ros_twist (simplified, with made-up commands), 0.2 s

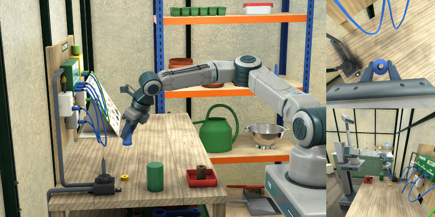R 620 -367 170, 40 -26 -88, -52 -86 1, 34. Base. Camera 578 1206 650, -6 -97 -24, -100 6 -2

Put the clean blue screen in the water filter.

twist: {linear: {x: 0.118, y: 0.188, z: 0.083}, angular: {x: 0.00, y: 0.00, z: 0.26}}
gripper: {position: 0.027}
cmd_vel: {linear: {x: 0.000, y: 0.000}, angular: {z: 0.00}}
